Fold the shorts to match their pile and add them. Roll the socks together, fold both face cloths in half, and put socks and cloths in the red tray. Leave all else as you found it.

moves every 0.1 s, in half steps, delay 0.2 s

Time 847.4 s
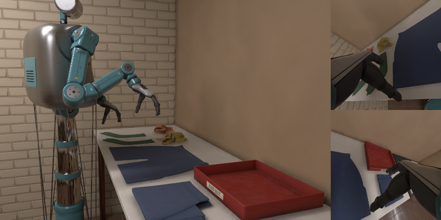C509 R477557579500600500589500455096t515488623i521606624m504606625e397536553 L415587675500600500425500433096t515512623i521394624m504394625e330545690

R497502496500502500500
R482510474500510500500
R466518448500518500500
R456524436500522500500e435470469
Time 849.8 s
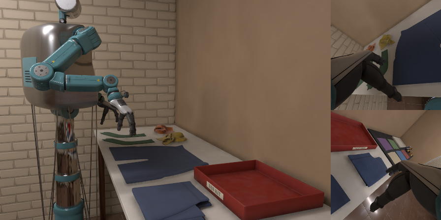C509 R461572539500600500566500425096t515488623i521606624m504606625e375516536 L412587671500600500434500425096t515512623i521394624m504394625e326545676

B482468560
B485473551
B489481536
B495490519
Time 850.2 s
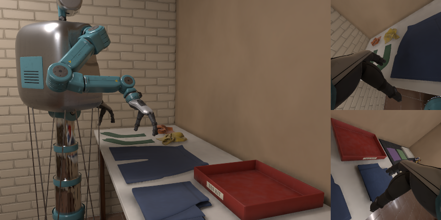C509 R481573543500600500579500439096t515488623i521606624m504606625e396516525 L408587664500600500448500414096t515512623i521394624m504394625e322545654

hold
hold
hold
hold
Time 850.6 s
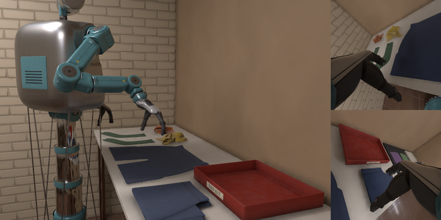C509 R484572545500600500581500441096t515488623i521606624m504606625e401516523 L408587663500600500451500413096t515512623i521394624m504394625e322545650

hold
hold
R500500502500502500500
hold
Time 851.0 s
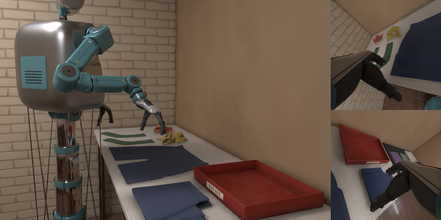C509 R484573545500600500581500441096t515488623i521606624m504606625e400516523 L408587663500600500451500413096t515512623i521394624m504394625e322545650

hold
hold
R527494530500490500500t500502501i500498501m500497500 L501504510500504500500t500498501i500502501m500503500
R554488561500482500500t500508501i500492501m500492500 L503508520500510500500t500492501i500508501m500508500
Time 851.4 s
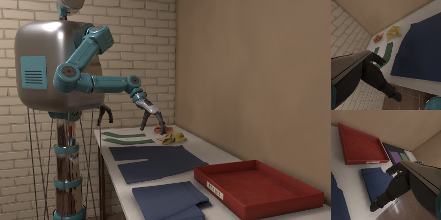C509 R484573545500600500580500440096t515488623i521606624m504606625e400516523 L408587663500600500451500413096t515512623i521394624m504394625e322545650

R566486575500478500500t500511501i500489501m500488500e588534505 L506510525500512500500t500489501i500511501m500512500
R564488575500478500500t500512500i500487500m500488500e590528507 L506510525500512500500t500488500i500513500m500512500
R558486576500478500500t500512500i500489500m500488500e587524513 L504510524500512500500t500488500i500511500m500512500
R554484577500478500500t500512500i500489500m500488500e584522520 L501510522500512500500t500488500i500511500m500512500
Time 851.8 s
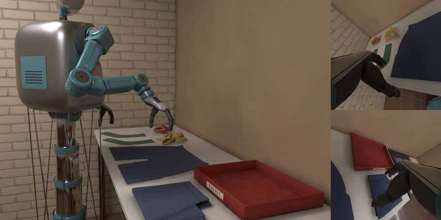C509 R498570561500600500589500455077t515501624i521592625m504593625e417522524 L409590668500600500444500417076t515499624i521408625m504407625e321545654

R552484577500478500500t500502500i500499500m500497500e582518524 L503510522500512500500t500498500i500501500m500503500
R552486577500478500500t500509500i500495500m500498500e581516526 L505510521500512500500t500491500i500505500m500502500
R548486578500478500500t500502500i500498500m500498500e577512531 L505510521500512500500t500498500i500502500m500502500
R544484578502478500500t500504500i500496500m500495500e572508534 L503512522500512500500t500496500i500504500m500505500
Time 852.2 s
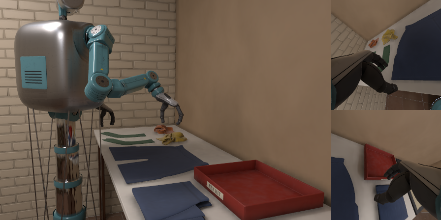C509 R508567576500600500595500468063t515508624i521586626m504586625e435527529 L409591672500600500437500422063t515492624i521414626m504414625e320544659

R540482579502478500500t500502500i500497500m500495500e568504534 L503512520500512500500t500498500i500503500m500505500
R536484578500478500500t500509500i500494500m500498500e566502537 L505510519500512498500t500490499i500506499m500502499
R532484578500478500500t501519498i500488499m500495499 L507510517500514498500t500499500i500502500m500502500
R528484577502478500500t500502500i500498500m500498500 L505510518500514500500t500494500i500505500m500503500
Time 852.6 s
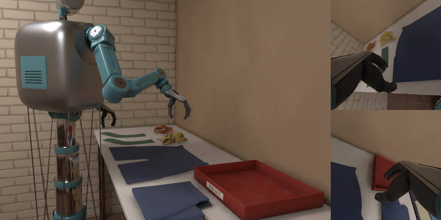C509 R517564592500600500599500484052t515514624i521581626m504581625e450528537 L410594677500600500431500428052t515486624i521420625m504419625e320542663

R522484578502478500500t500494500i500503500m500499500 L505510519500512500500t500503500i500499500m500501500
R520482578500480500500m500501500 L505512518500512500500
R516482579500484500500i500503500m500501500 L505512518500512500500m500499500
R514482579502488500500 L505510518500512500500
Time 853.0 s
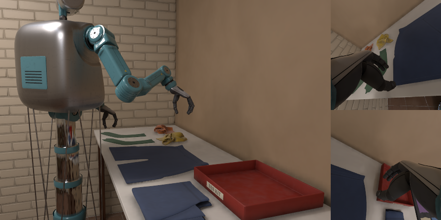C509 R522560609500600499600500499049t515516624i521579625m504580625e462528547 L411596681500600500424500435049t515485624i521421625m504420625e319541667

R512482579502490500500 L505510518500510500500
R510482581500492500500e538496563 L505510518500510500500
R508482584500492500500 L507512517498512500500
R507482586502490500500 L507512517500512500500
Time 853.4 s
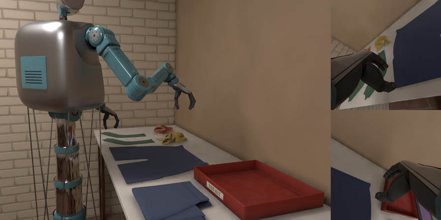C509 R525556626500600500600500507051t515514624i521580625m504580625e470527560 L412598684500600500419500441051t515486624i521420625m504420625e320539671

R505482586502490500500 L505512518500510500500
R505482586502490500500 L504510516500510500500
R501480589500490500500 L506510515500512500500
R499480589500490500500 L506512515500512500500
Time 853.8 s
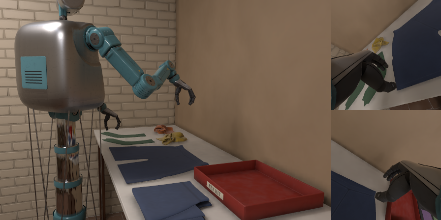C509 R526552647500600500599500515051t515514624i521580625m504580625e475526576 L414601688500600500414500449051t515486624i521420625m504420625e321537674

R497480589502490500500 L504512516500512500500
R495482590502492500500 L504512516500510500500
R492480592502492500500 L506510515500510498500
R490480593500490498500 L506510513500512498500
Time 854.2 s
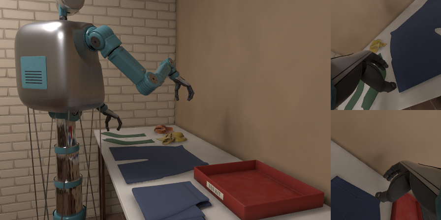C509 R525548666500600500598501521051t515514624i521580625m504580625e477523594 L415604692500600500410500457051t515486624i521420625m504420625e323536677

R488480593500490498500 L506512513500512500500
R483478591502490500500 L506512513500512500500
R480478594502490500500 L506512513498512500500
R478480586500492500500 L506510513500510500500
